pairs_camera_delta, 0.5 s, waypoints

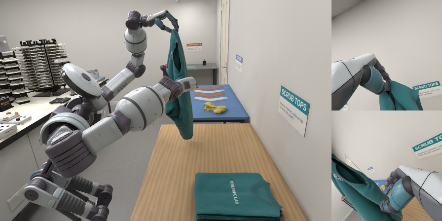R 85 -129 1146, -16 1 99, 97 -19 16, 50, tips 21 23 153, 30 93 154, 6 94 154. L 50 -455 1226, 74 68 -1, -67 73 15, 0, tips 20 -45 155, 29 -65 155, 3 -63 155. Base. Camera 763, -7 -94 -35

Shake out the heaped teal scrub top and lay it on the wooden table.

R: position x=+4 y=+22 z=+4 rotation rx=+4.6 ry=+0.7 rz=+4.6 grip=-1 thumb thumb_x=+0 thumb_y=+0 thumb_z=+0 index index_x=+0 index_y=+0 index_z=+0 middle middle_x=+0 middle_y=+0 middle_z=+0 | L: position x=+0 y=+0 z=+0 grip=+1 thumb thumb_x=+6 thumb_y=-42 thumb_z=-19 index index_x=+0 index_y=+25 index_z=-12 middle middle_x=+4 middle_y=+14 middle_z=-8
